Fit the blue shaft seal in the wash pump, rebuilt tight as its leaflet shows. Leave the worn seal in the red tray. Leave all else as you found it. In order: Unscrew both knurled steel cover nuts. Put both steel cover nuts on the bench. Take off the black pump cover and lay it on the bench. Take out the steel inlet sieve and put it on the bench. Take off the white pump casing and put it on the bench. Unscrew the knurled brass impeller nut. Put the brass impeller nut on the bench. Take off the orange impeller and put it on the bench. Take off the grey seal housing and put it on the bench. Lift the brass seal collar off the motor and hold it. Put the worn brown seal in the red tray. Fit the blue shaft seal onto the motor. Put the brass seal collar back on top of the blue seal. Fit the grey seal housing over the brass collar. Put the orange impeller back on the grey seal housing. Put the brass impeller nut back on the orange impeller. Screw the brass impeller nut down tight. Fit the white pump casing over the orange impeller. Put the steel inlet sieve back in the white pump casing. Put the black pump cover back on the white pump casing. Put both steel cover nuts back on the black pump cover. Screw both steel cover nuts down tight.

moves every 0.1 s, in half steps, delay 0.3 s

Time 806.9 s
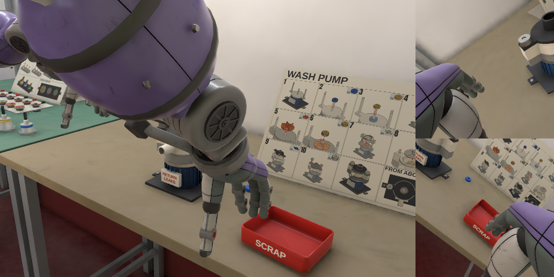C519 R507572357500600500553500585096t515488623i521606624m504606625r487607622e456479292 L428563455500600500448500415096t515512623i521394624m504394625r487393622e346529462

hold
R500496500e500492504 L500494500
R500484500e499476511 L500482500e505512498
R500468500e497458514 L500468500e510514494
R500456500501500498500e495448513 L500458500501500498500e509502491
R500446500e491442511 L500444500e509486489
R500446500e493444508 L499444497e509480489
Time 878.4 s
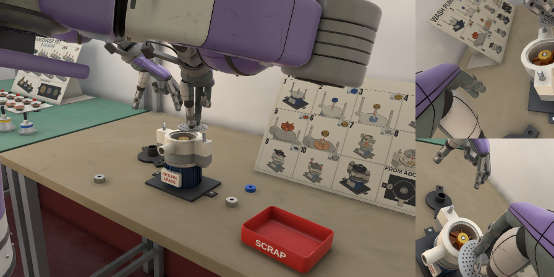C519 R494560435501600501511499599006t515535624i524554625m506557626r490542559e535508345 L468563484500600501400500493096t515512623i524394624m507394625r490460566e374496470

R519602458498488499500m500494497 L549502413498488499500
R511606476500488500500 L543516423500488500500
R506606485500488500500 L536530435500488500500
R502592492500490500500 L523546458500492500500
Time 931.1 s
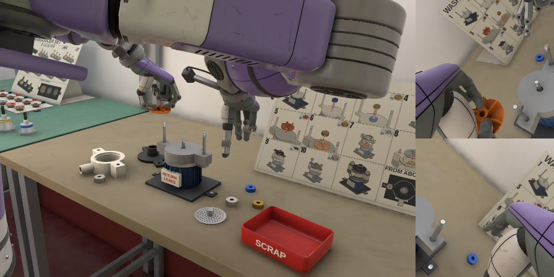C519 R510570439500600500537500593096t515488623i524603625m507606625r490540566e533511351 L466563478500600500408500461008t518470606i518437608m506456567r490458560e369496469

R420522549500490500500 L434536578500482500500i500504498m500500501
R445538533 L437548575500482500500
R470548517500496500500e480524523 L440558570502482501500
R490546506e489518508 L449572559502484501500
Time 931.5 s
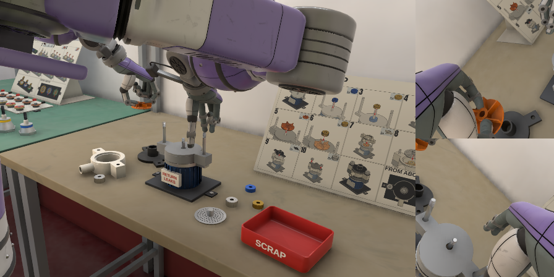C519 R492571450500600500531500595096t515488623i524605624m507606625r490540566e527515367 L451567494500600500413500451008t518470606i518437608m506456567r490458560e359497467

R499534502 L459584548500484500500m500500499
R501520498502500501500 L472594535500482500500t500498499i501505497r500500499
L480596523502484501500t500497499m500500498
L489586512502488501500i501506497m500499498r500499498e528542499
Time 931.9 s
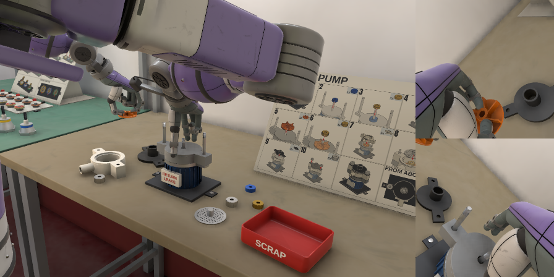C519 R486580454501600499529501596096t515488623i524606624m507606625r490540566e523520370 L439581508500600500420500440008t518470606i518438608m506456568r490458560e358503466

L497570505500490500500m500500497r500499498e526534499
L502544501m500499497r500499498e517526498
L501528498r500499498e508518498
L501514498t500498498i501504498r500500499e505508498
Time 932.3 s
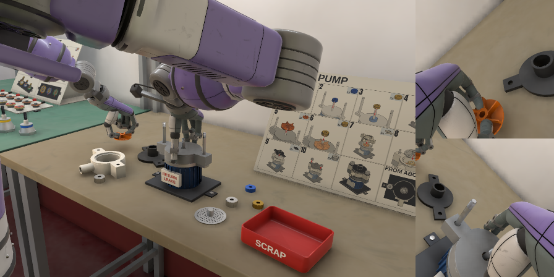C519 R486582454500600500529500596096t515488623i524606624m507606625r490540566e523520370 L435600513499600500427499432008t518470607i518438608m506455566r490458558e363512466

L500506500t500499499i501503499m500501502r500501501
Lm500501503r500501503
Lm500501503r500501503
Lm500500503
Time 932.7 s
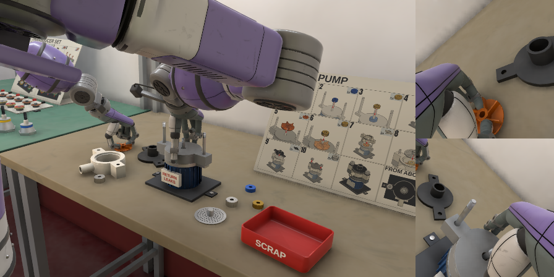C519 R486582454500600500529500596096t515488623i524606624m507606625r490540566e523520370 L436605513500600500428500431009t518470607i518438608m506455563r490457556e365514466

hold
Rt500508502i500497501m500497500 Li500503499m500500501
Rt500510501i500495501m500494500 Li500501500m500500499
Ri500495501 Lt500501500i500499500
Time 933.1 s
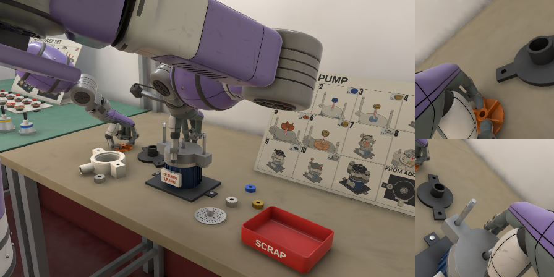C519 R486582454500600500529500596096t515488623i524606624m507606625r490540566e523520370 L436605513500600500428500431008t518470607i518438608m506456568r490458559e365514466

Rt499505500i500498500m500494500 Lt500502500
Rt499504500i500506498m500494500 Lt500503500i500498500
Rt500502500m500494500 Lt500503500i500497500
Rm500495500 Lt499505500i499493500m500500501r500500501
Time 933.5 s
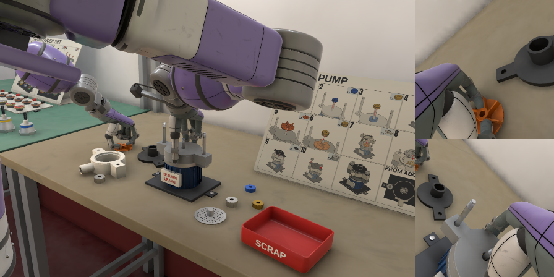C519 R486582454500600500529500596087t515497624i524597627m507600625r490540566e523520370 L436605513500600500428500431010t518471607i518437608m506456567r490458560e365514466

Rm500495500 Lt499505500i499491499m500501504r500501503
Rt500512501i500499500r500500499 Li499494499m500501505r500501505
Rt500523501i500494502m500492500r500500497 Li499498500m500500505
R500496500t501531499i500490502m500487499 L500496500r500500503
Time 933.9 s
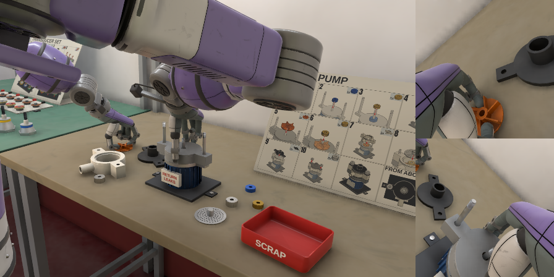C519 R486582454500600500529500596085t515498624i523601626m506594625r490540566e523520370 L436605513499600500428500431018t517476606i517430608m506456568r490459561e365514466

R500482500i500492502r500500497 L500484500i500501500m500500502
R501462503m499484499r500500497 L500464500
R501448503 L500438500m500500501
R501444503r500500497 L500414500
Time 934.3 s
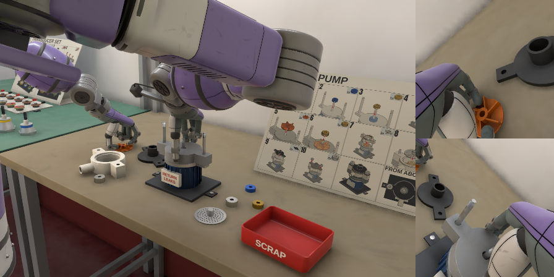C519 R486581454500600500529500596079t515502625i524597627m507595625r490540563e524520370 L436604512499600500428500431021t517478607i517428608m506457573r490459565e364514466

R501442503 L500402500500500500500
R502442501r500501497e509466505 L500404500e473452499
R501446503e509466505 L500420500e480460498
R502458501 L500446500e488474498
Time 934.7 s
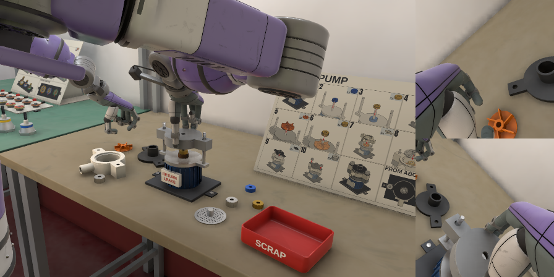C519 R485570454500600500528500596079t515502625i524597627m506595625r490540559e525515370 L436587513500600500428500431021t517478607i517428607m506457574r490459566e358506466

R501474503t500527498m500484499r500501499 L502472501
hold
hold
L500500500
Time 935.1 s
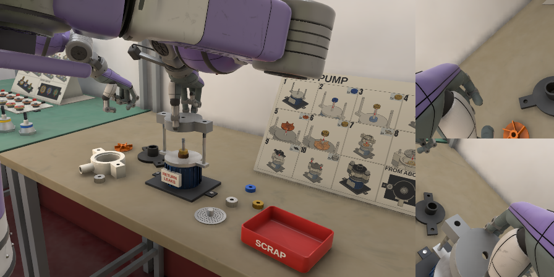C519 R486561454500600500529500596079t515502625i523598627m506595625r490542557e526510370 L436575513500600500428500431021t517478607i517428607m506457574r490459566e355500465

hold
Lt500502504i500496506m500500504
Lt501510513i501486515m499496522
Lt500523517i502474516m498475542
Lt499529511i506474509m500451542
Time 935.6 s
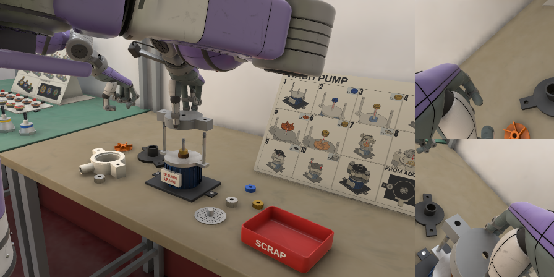C519 R486561454500600500529500596079t515502625i524598627m506595625r490542556e526510371 L436575513500600500428500431022t517479608i517427609m506457575r490459566e355500465

Lt500521503i506486502m501444525
Lt498510499i504493499m502466507
Lt498504499m501483500
hold
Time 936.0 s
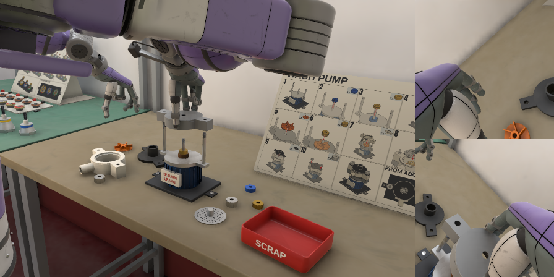C519 R486561454500600500529500596079t515502625i524598627m506595625r490542556e526510371 L436575513500600500428500431089t517508624i522397625m505410625r490459566e355500465

R503498499 L500498500t500494501i500502501m500503500
R517494494 L503480495t500489501i500508501m500511500
R538490485 L510460487500502500500t500487501i500511501m500512500
R565490474500498500500 L527448467500504500500t500488500i501512500m500512500
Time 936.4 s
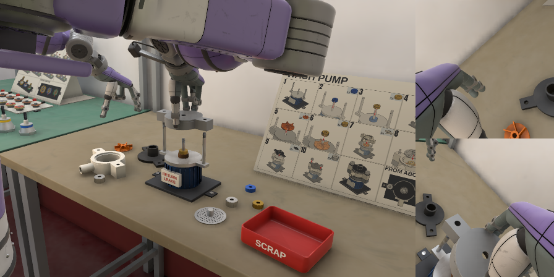C519 R486561454500600500529500596079t515502625i524598627m506595625r490542556e526510371 L436575513500600500428500431096t515510624i523395624m506395625r490459566e355500465

R587494466500496500500 L546446446500506500500t500489500i501511500m500512500
R600496464 L561456428500506500500t500488500i500511500m500512500
R603500464500498500500e525484427 L566468422500506500500t500487500i500512500m500512500e533486511
R601506463500498500500e520484431 L567478421500506500500t500489500i500511500m500512500e542488514
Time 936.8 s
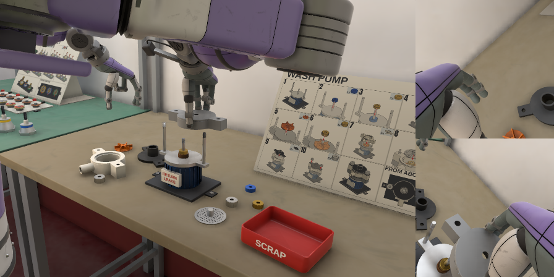C519 R498560449500600500527500596079t515502625i524598627m506595625r490542556e531508360 L441565506500600500426500433067t515494625i524410625m506412625r490459566e355497465

R601510463500498500500 L568484419500506500500t500493500i500510500m500505500e550494514
R601518463500496500500 L569490417500506500500t500498500i500505500m500504500e558498512
R599526462 L570492415499506502500t500501500i500501500m500501500e565500511
R591540464500498500500 L568498419499506502500t500492498i500504499m500506499r500500499e570502509
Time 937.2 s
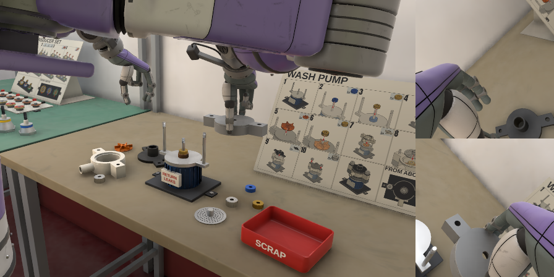C519 R520561442500600500526500597079t515502625i524598627m506595625r490542556e535505346 L455560490500600501423500436040t515480625i524425626m506426625r490459566e363495468

R587554466500498500500 L569502417498506499500t500498500i500502500m500501500r500500501e574504507
R577568472 L570506420500506500500t501491498i499506499m500504499r500500499
R563578478501498498500 L567518421500506500500t500503500i500499500m500498500r500500501
R546594482500496500500 L561544428500506500500
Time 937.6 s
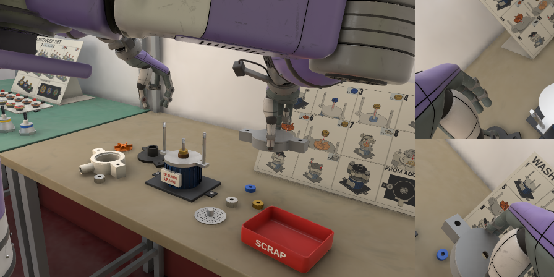C519 R540570434500600500523500597079t515502625i524598627m506595625r490542556e536506337 L470559472500600500421500439031t515476624i524429625m506430625r490459565e378495470

R534598489500496500500 L550564439500506500500t499505501e568540490
R517586494 L531576460498506499500e545542489
R506570497 L517578478e526544490
R500546500 L506560494501502498500
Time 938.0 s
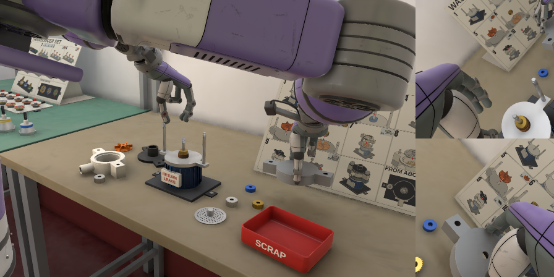C519 R551588430499600500521500598079t515502625i524598627m506595625r490542556e534514338 L483567457499600501418500443035t515478624i524428625m506428625r490459566e394501469

R498530499 L501542498
R500512500 L500522500
R500504500
hold
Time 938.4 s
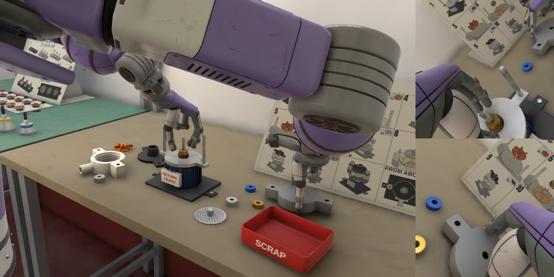C519 R552599430500600500521500598079t515502625i524598627m506595625r490542556e533519341 L486580454500600500417500444036t515479624i524428625m506428625r490459566e398509467

hold
R500500500500498500500t500521499i499494501m500487499r500501499 Lt500497500i500501500m500501500
Rt500508500i500498500m500495500r500501500 Lt500495500i500504500m500504500
Rt500499500i500501500m500501500r500499500 Lt500495500
Rt500499500m500501500r500499501 Lt500496500i500504500m500504500
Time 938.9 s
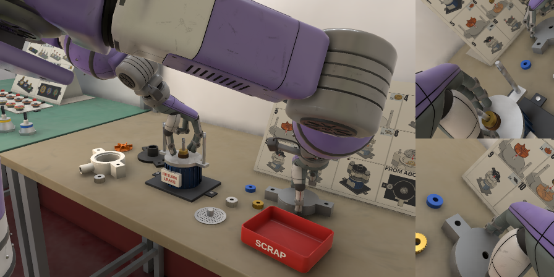C519 R552600430500600500520500598079t515502624i523597627m506596625r490543556e532519341 L486581454500600500417500444033t515477624i524429625m506429625r490459566e398509467

Rt500499500i500501500m500501500 Lt500496500i500504500m500504500
Rt500499500m500502500 Lt500496500i500504500m500504500
Rt500495500i500501500m500505500r500500501 Lt500496500i500504500m500504500
Rt500489499i500504499m500507500r500499504 Lt500496500i500504500m500504500
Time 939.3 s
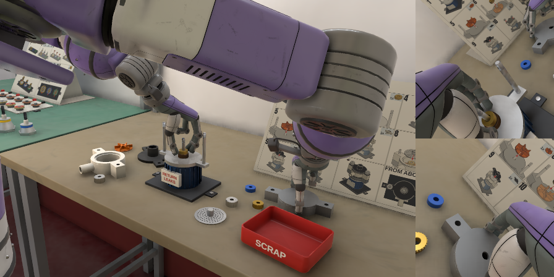C519 R552600430500600500520500598084t515500624i523599626m506597625r490542557e532519341 L486581454500600500417500444022t515471624i524434625m506434625r490459566e398509467

Rt500491499i500505498m500505500r500499505 Lt500496500i500504500m500504500
Rr500499506 Lt500501500i500499500m500504500
Ri500504499r500499505 Lm500501501
Lt501494498i499503499m500500499r500500499
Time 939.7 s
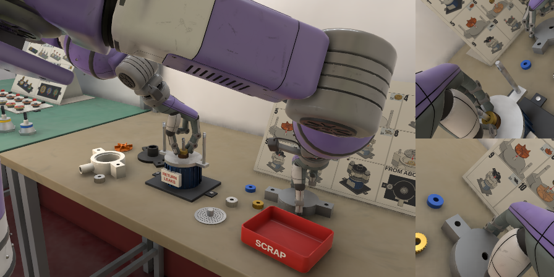C519 R552600430500600500520500598096t515490623i523602626m506604625r490541560e532519341 L486581454500600500417500444016t515469625i524437626m506439625r490459566e398509467

Rt500501500r500500502 Lt501490498i499506499m500502499r500500497
Lt500494499i500504500m500501499
R500498500 L500498500t500494499i500504499m500502499r500500497
R500488500i501500500 L500488500t501493498i499505498m500503498r500500497
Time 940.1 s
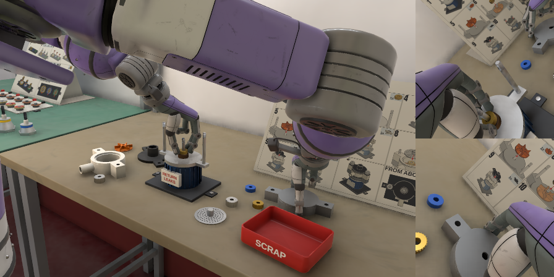C519 R552600430500600500520500598096t515490623i523604625m506604625r490540566e532519341 L485581454500600500417500444015t515468624i524437626m506439625r490459564e398509467

R500472500 L500474500t501492498m500503499r500500497
R500448500 L500462500r500500497
R500430500i500501500 L499458497i499505499r500499497
R500418500e511458481 L500462500
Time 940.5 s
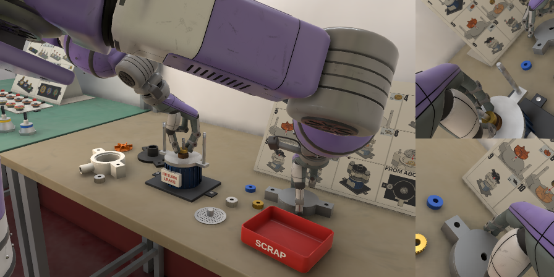C519 R552597430500600500520500598096t515490623i524603625m506604625r490540566e533518340 L486578454500600501417500444014t515468624i524437625m506440624r490459561e397508467

R498418499 L500470500t502492498i499506499r500499498
R500432500 L500482500t502491498r500499498
R500454500 L500494500i499506498
R500476500 Lt501491497m500503499r500499499
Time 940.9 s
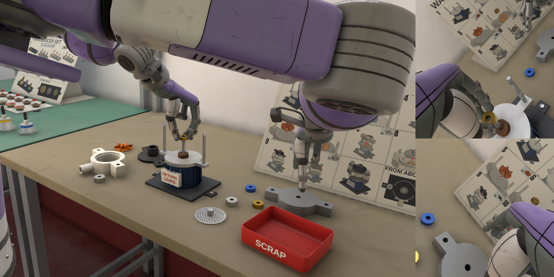C519 R552581430500600500520500598096t515490623i524604625m506604625r490540566e535510336 L485570454500600500417500444014t515468624i524437626m506440625r490458558e397504468

R500490500
R500500500
Lt502490497
R499498502t500506501i500497500m500498500 L500498500i499507498
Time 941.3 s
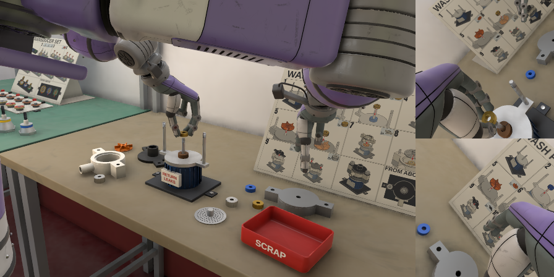C519 R552575430500600500520500598096t515490623i524604625m506604625r490540566e536508335 L485570454500600500417500444014t515467624i524437625m506440625r490457556e396503468

R495482502t500512501i500491500m500492500 L494484503e495484502
R486462504500502500500t500515501i500487500m500488500 L486468508500498500500e485474506
R465448513t500512500i500488500m500488500 L467460523e463470509
R439448523500502500500t500512500i500487500m500488500 L447462534500496500500
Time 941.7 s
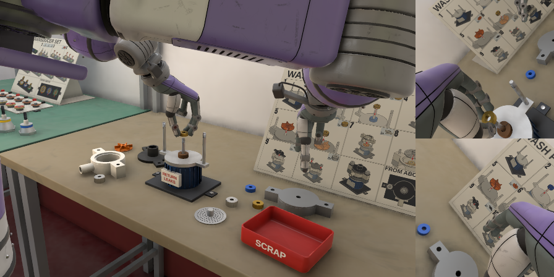C519 R551573430500600500520500598089t515496624i524599625m506601625r490540566e536507335 L485569454500600500417500444014t515467624i524437625m506440625r490457556e396502468

R421452531500502500500t500514500i500487500m500488500 L431468546500494500500
R411466533500504500500t500512500i500488500m500488500 L423480551
R407478535t500503500i500495500m500488500e499494538 L421490552499496502500
R404484536500502500500t500502500i500496500m500495500e496496548 L421494552500494500500
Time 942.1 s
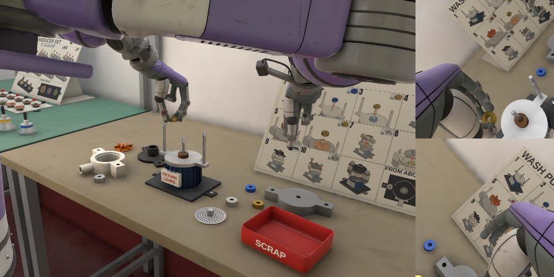C519 R540563434500600500522500598055t515513625i524581625m506585625r490540566e536504336 L475561461500600501419501442014t515467624i524437625m506440625r490457556e384497470

R402490537500502500500t500498500i500499500m500500499e494502556 L423498551500494500500
R403494535500504500500t501504499i500497499m500499499r500500499 L428500547500496500500
R400500536t500501500i500499500m500498500r500500501 L442502539499496502500
R402500537500502500500t500502499i500499500m500499500r500500501 L461498529e463492488
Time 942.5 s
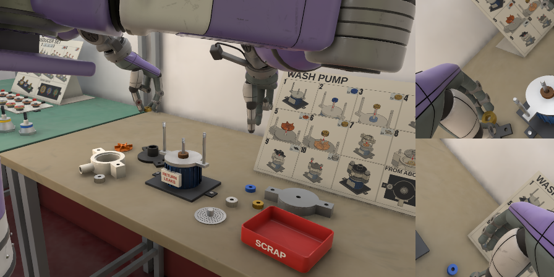C519 R520559441500600501524499597042t515518625i524574625m506575625r490540566e535504345 L458559472500600501421501439014t515467624i524437625m506440625r490457556e365496468

R407514535t500506499i500497500m500498500r500500499 L481498514
R413530534499502502500t500501500i500501500m500500501r500500499
R425556527499504502500t500503500i500499500m500498500e469534560
R440576521500504500500t500497501i500501500m500500501r500500501e468542549
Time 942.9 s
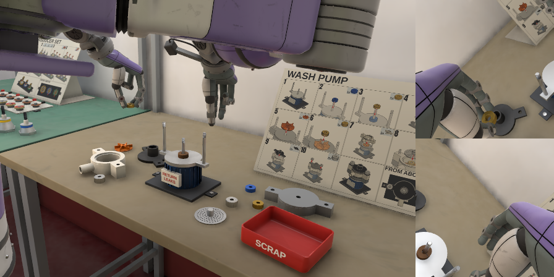C519 R499559449501600500526499597036t515522624i524572625m506574625r490540566e531507360 L449559478500600500422500438014t515467624i524437625m506440625r490457556e356495466

R464580512e475546528 L500500500
R483576506e480544512
R495558502m500500499e487532502
R500538500e491520500
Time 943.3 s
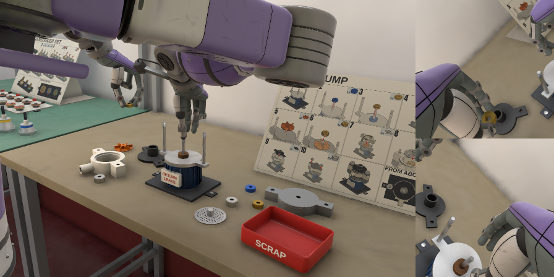C519 R486574454500600500528500596037t515521624i524573625m506573626r490540566e525515370 L449559478499600500422500438014t515467624i524437625m506440625r490457556e356495466

R500520500
R500508500
R500502500500502500500
hold
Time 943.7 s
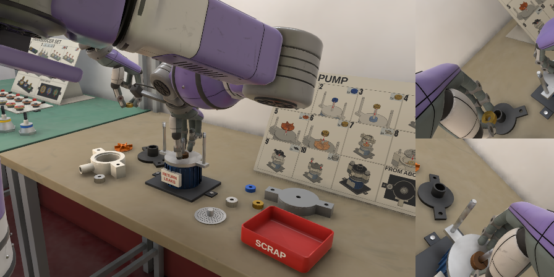C519 R486583454500600500528500596038t515520624i524573625m506573625r490540566e523520370 L449559478499600500422500438014t515467624i524437625m506440625r490457556e356495466

R500500500
Rt500503500i500499501m500499501
Rt500506500i500496501m500496501
Ri500495500m500495500
Rt500505500i500493500m500494500
